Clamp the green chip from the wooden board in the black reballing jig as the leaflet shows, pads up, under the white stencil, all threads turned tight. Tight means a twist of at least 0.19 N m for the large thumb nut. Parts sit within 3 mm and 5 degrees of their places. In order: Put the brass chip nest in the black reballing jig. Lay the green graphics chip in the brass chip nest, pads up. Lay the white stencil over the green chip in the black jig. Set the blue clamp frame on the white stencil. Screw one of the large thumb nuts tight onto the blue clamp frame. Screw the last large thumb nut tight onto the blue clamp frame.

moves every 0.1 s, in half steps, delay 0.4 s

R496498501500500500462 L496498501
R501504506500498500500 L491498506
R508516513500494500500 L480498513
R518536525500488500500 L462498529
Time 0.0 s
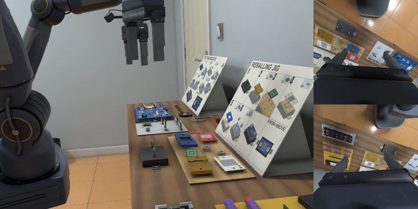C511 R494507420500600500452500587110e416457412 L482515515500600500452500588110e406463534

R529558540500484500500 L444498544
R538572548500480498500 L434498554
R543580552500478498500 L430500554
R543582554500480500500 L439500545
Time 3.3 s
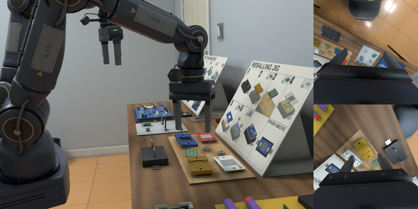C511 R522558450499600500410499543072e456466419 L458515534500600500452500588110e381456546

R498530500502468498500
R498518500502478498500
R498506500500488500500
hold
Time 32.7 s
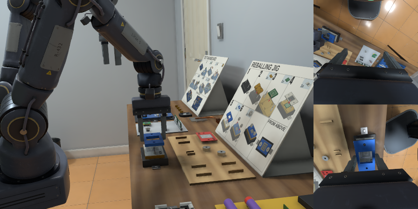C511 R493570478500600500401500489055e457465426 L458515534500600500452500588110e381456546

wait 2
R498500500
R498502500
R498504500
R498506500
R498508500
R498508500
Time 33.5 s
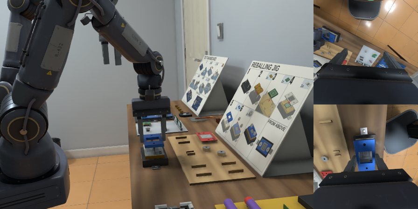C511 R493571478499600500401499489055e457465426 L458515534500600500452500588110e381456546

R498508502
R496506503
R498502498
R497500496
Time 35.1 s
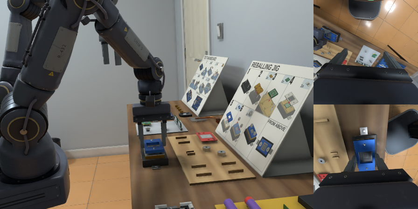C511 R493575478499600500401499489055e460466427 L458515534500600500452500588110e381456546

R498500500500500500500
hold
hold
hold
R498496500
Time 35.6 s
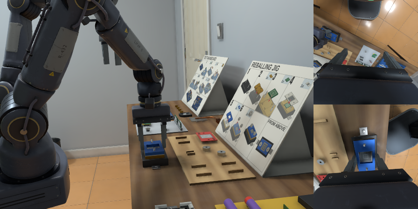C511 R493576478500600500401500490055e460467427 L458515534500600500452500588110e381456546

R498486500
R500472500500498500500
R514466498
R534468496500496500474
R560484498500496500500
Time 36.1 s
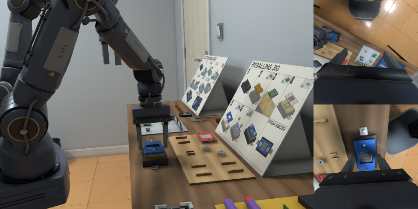C511 R493576478500600500401500489065e460467427 L458515534500600500452500588110e381456546

R585498496500496500500e543530505
R594504494
R596504494500498500500
R596504494500496498500
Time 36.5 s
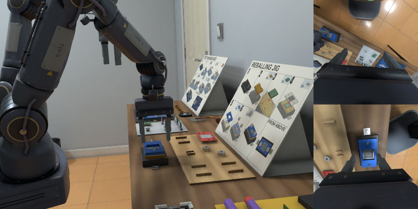C511 R496570477500600500401500488065e458466426 L458514534500600500452500588110e381456546

R596504494500496498500
R592504495500496498500
R584504494
R566512495500496498500
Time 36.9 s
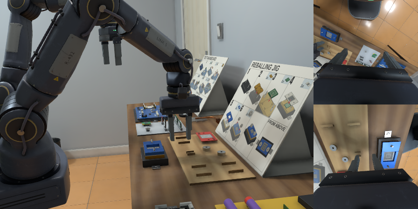C511 R514570476499600500401499486039e469473428 L459515534500600500452500588110e381457546

R546520498
R524520500
R508516499502498498500
R500508500
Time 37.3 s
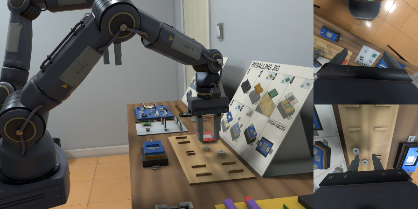C511 R537571474499600500402499483039e479483431 L458515534500600500452500588110e381457546

hold
hold
hold
hold
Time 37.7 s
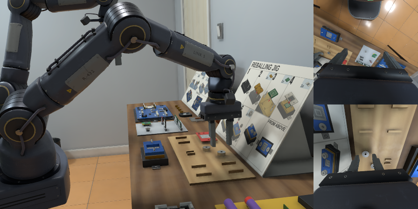C511 R544576474500600500402500481039e483488433 L458515534500600500452500588110e381457546

R498506500
R498514500
R498524498
R498526500
R498520500
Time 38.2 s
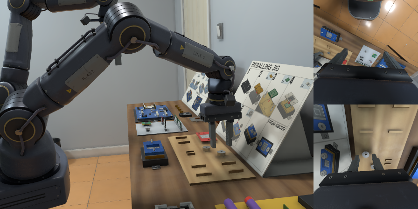C511 R544576474500600500402500480039e483488433 L458515534500600500452500588110e381457546

R498512500500500500461
hold
hold
hold
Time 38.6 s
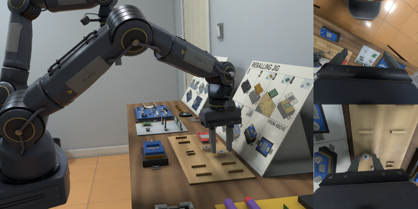C511 R544581474500600500402500480039e485490433 L458515534500600500452500588110e381457546

hold
hold
R498496500500498500500
R498484500500486500500
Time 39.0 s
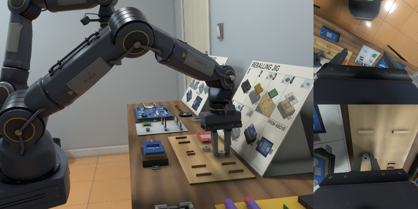C511 R544583474500600500402500480024e485491434 L458515534500600500452500588110e381457546

R498466498500470500500
R494442499500446500500
R486430498500426500500
R459444495500418500500
R427466490500416500500
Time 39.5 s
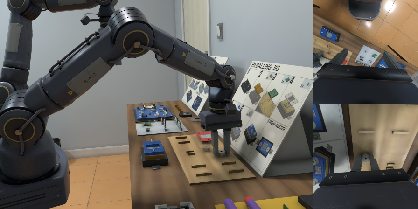C511 R544582474500600500403500476024e485490433 L458515534500600500452500588110e381457546

R407486487500416500500
R400494484500418500500
R394498485500416500500
R394498485500416500500e453470459
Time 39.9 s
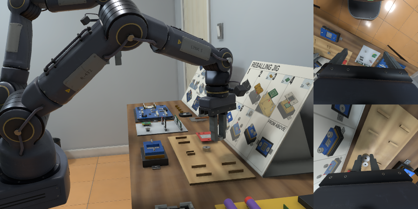C511 R540570473500600500426500433024e481485429 L458515534500600500452500588110e381457546

R398498485500416502500
R404498486500418502500
R417500489500416500500
R436502492500420500500
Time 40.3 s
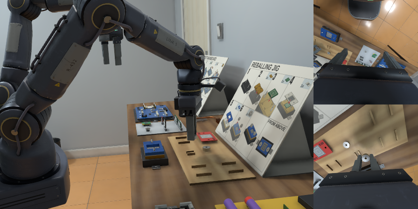C511 R519568471500600500480500402024e469476420 L458515534500600500452500588110e381457546

R461508494500434502500
R483512497500454502500
R494508499500474500500
R498502500
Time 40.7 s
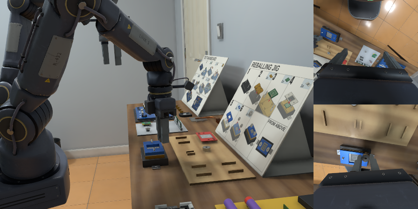C511 R499568468501600500542500409024e459470413 L458514534500600500452500588110e381457546

hold
hold
R498498500
hold
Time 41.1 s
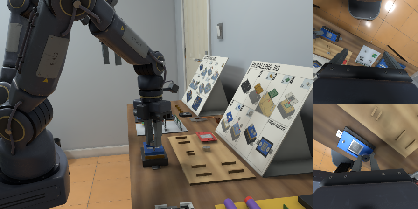C511 R494570467500600500572500431024e458470411 L459515534500600500452500588110e381457546

hold
R498500500
R498504498
R496506499
R496506499
R498506500
R498506500
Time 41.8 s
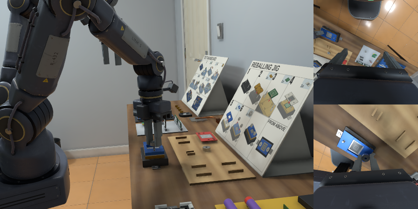C511 R494570467500600500572500431024e458470411 L458515534500600500452500588110e381456546

R498506500
hold
hold
R498500500500546500500
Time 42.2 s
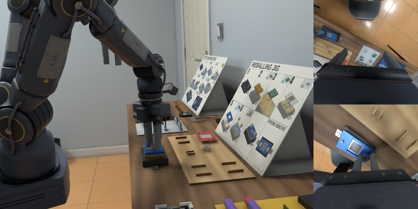C511 R494572467500600500572500431024e459470412 L458515534500600500452500588110e381456546

R498500500500594500500
R498500500500612500500
R498500500500614500500
R498500500500616500500
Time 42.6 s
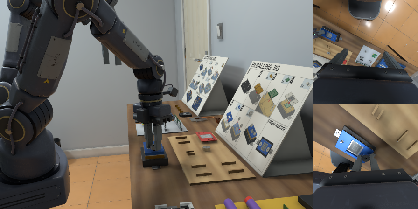C511 R494573467500600500572500431024e459471412 L458515534500600500452500588110e381456546

R498500500500616500500
R498500500500616500500
R498500500500616500500
R498500500500614500500
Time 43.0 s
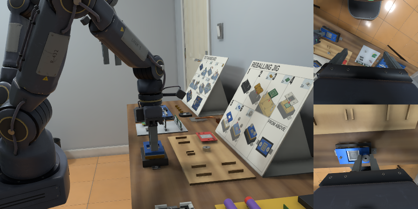C511 R494573467500600500504500400024e458468415 L458515534500600500452500588110e381457546

R498500498500612500500
R498500498500616500500
R498500498500616500500
R498500498500616500500
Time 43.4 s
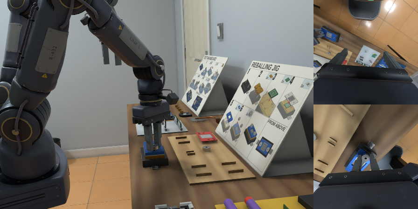C511 R494573467500600500426500433024e456466418 L458515534500600500452500588110e381457546

R498500498500614500500
R498500498500614500500e499498506
R498500498500614500500
R496500499500616500500
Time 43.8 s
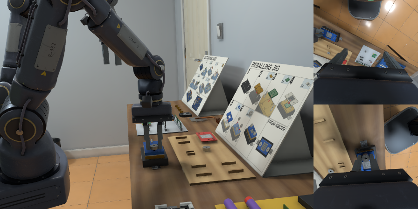C511 R494573468500600500401500512024e454465421 L458515534500600500452500588110e381457546

R496500499500614500500
R496498499500614500500
R496498499500614500500
R496498499500612500500
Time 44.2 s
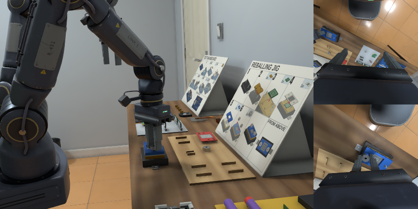C511 R494573467500600500435500576024e454464423 L458515534500600500452500588110e381456546

R496498501500614500500
R496498501500616500500
R496498501500612500500
R496498501500614500500
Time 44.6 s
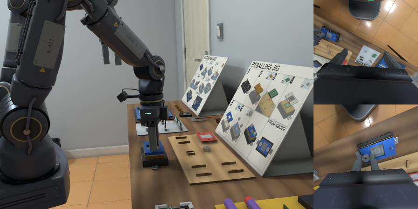C511 R494573467500600500527500596024e452462426 L458515534500600500452500588110e381456546

R496498501500612500500
R496498501500616500500
R496498501500608500500
R496498501500582500500
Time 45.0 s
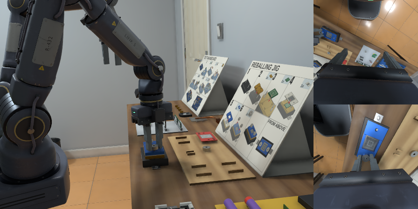C511 R494573467500600500591500542024e450461429 L458514534500600500452500588110e381456546

R498498500500556500500
R498498500500544500500
R498498500500542500500
R496500501500540500500e489494532
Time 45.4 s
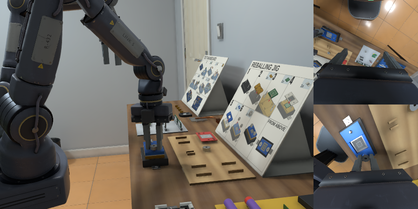C511 R494573467500600500592500461024e449460432 L458515534500600500452500588110e381456546

R498498500500532500510e481492546
R498498500500516500508
hold
hold
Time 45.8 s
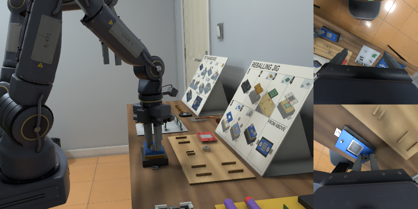C511 R494573467500600500574500432024e448460434 L458515534500600500452500588110e381456546

hold
hold
R498500500500478500500e499500508
R498500500500432500500
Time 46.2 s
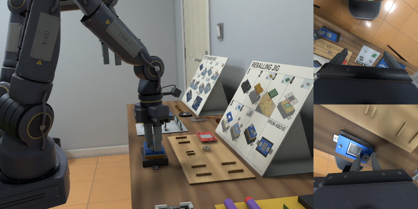C511 R494573467500600500560500420034e446459440 L458515534500600500452500588110e381456546

R498498500500398500500
R500498498500390500500
R500498498500384500500
R498498500500386500500
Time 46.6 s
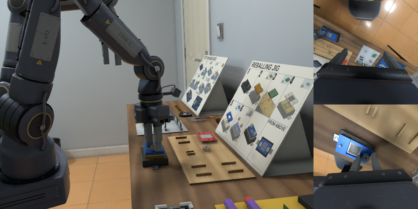C511 R494573467500600500565500424032e446459440 L458515534500600500452500588110e381456546

R498498500500386500500
R498498500500388500500
R498498500500388500500
R498500500500388500500
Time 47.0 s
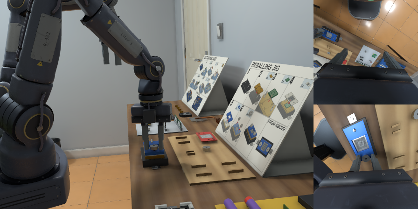C511 R494573467500600500600500494032e447459436 L458515534500600500452500588110e381456546

R498500498500386500500
R498498498500386500500
R498498500500384500500
R498498500500384500500
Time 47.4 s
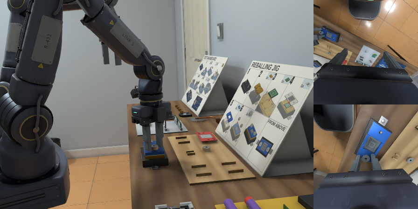C511 R494573467500600500570500571032e449460432 L458515534500600500452500588110e381456546

R498498500500388500500
R498498500500388500500
R498500500500386500500
R500500498500386500500
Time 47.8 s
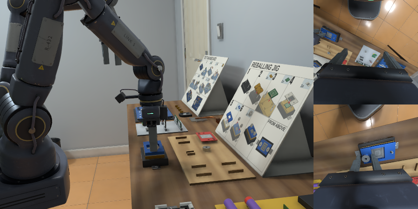C511 R494573467500600500491500600032e450461429 L458515534500600500452500588110e381456546

R498498498500388500500
R498498500500388500500
R498498500500384500500
R498498500500384500500
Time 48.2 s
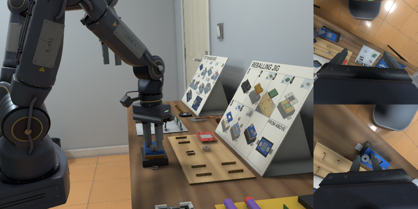C511 R494573467500600500419500558032e452462426 L458515534500600500452500588110e381456546

R498498500500386500500
R498500500500388500500
R498500498500384500500
R498500498502384500500
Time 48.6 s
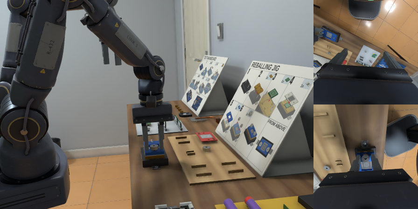C511 R494573467499600500403499477032e453463424 L458515534500600500452500588110e381456546

R498498500502384500500
R498498500500384498500
R498498500500388498500e511512482
R498500500500386500500
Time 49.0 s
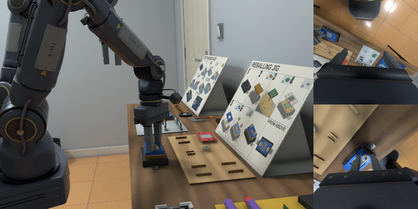C511 R494573467499600500453499412032e455465421 L458515534500600500452500588110e381456546

R500500498500408500469
R498498500500454500500
R496498501500486500500
R498498500
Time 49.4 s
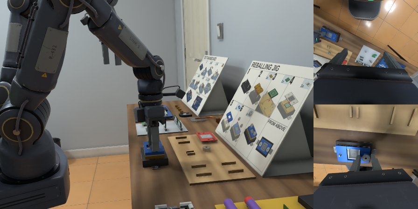C511 R494573467500600500537500407032e456467418 L458515534500600500452500588110e381456546

hold
hold
hold
hold
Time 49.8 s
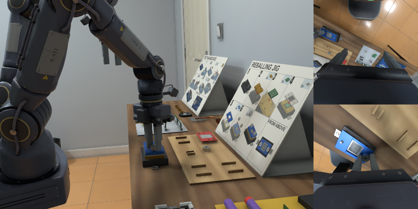C511 R494573467500600500572500431023e457468416 L458515534500600500452500588110e381456546

R498498500500550500500
R498498500500600500500
R498498500500618500500
R498498500500618500500
R498498500500618500500
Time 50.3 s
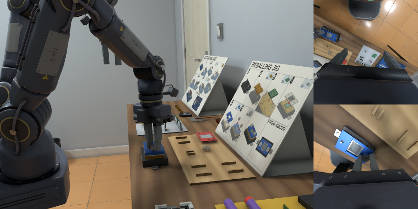C511 R494573467500600500569500428022e457468416 L458515534500600500452500588110e381456546

R498498500500618500500
R498498500500620500500
R498498498500620500500
R498498498500620500500
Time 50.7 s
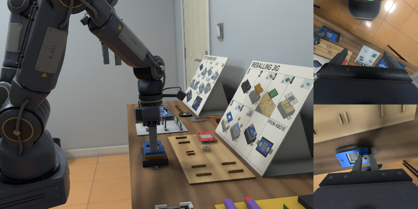C511 R494573467500600500489500401022e456466419 L458515534500600500452500588110e381456546

R498498498500618500500
R498498498500620500500
R498498498500620500500
R498498498500618500500
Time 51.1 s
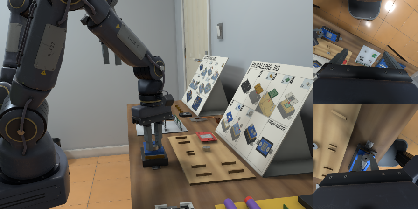C511 R494573467500600500415500447022e454464422 L458515534500600500452500588110e381457546

R498498498500618500500
R496498499500620500500
R496498499500622502500
R496498499500618502500
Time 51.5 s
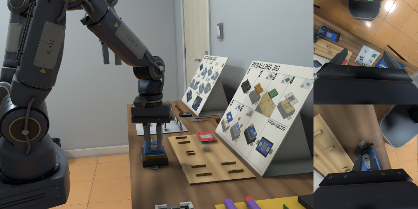C511 R494573467500600500406500534022e453463425 L458515534500600500452500588110e381456546

R496498499500618500500
R496498499500620500500
R496498501500620500500
R496498501500622500500
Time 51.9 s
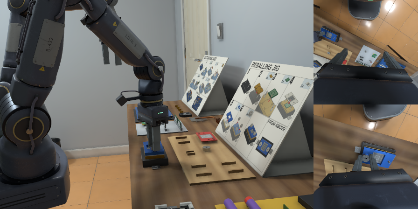C511 R494573467500600500468500595022e451462428 L458515534500600500452500588110e381456546

R496498501500620500500
R496498501500618500500
R496498501500618500500
R496498501500618500500
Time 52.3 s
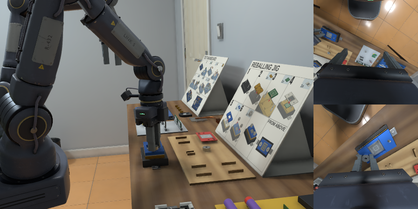C511 R494573467500600500554500584022e450461431 L458515534500600500452500588110e381456546

R496498501500620500500
R496498501500618500500
R498498500500610500510
R498498500500570500500
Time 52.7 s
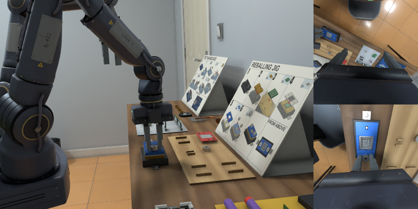C511 R494573467500600500599500510022e448460435 L458515534500600500452500588110e381456546

R498498500500524500500
hold
hold
hold
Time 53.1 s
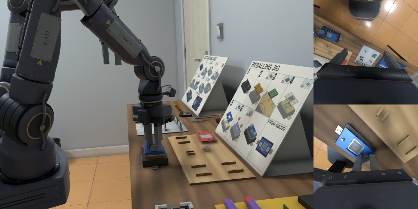C511 R494573467500600500575500434022e446459440 L458515534500600500452500588110e381456546

R498500500500492500500
R498500500500450500500
R498498498500406500500
R498498498502386500500
R498498500502378500500
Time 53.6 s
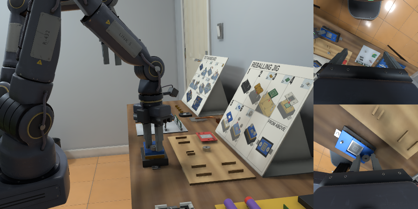C511 R494573467500600500572500431032e446459441 L458515534500600500452500588110e381456546

R498498500500380500500
R500498500500380500500
R500498500500382500500
R498498500500382500500
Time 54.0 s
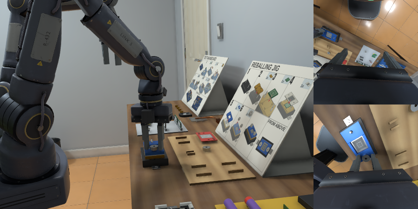C511 R494573467500600500598500482032e447459437 L458515534500600500452500588110e381456546

R498500498500382500500
R498500498500380500500
R498498500500380500500
R498498500500380500500
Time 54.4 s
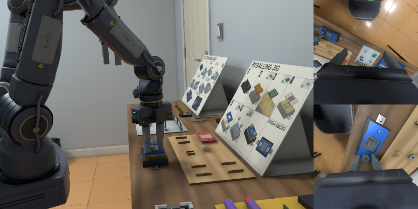C511 R494573467500600500575500567032e449460433 L458515534500600500452500588110e381456546

R498498500500382500500
R498500500500382500500
R498500500500382500500
R498498498500380500500
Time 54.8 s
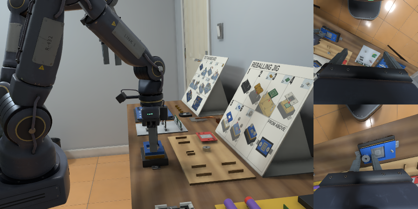C511 R494573467500600500495500600032e451461429 L458515534500600500452500588110e381456546

R498498498500380500500
R498498500500380500500
R498498500500380500500
R498498500500378500500
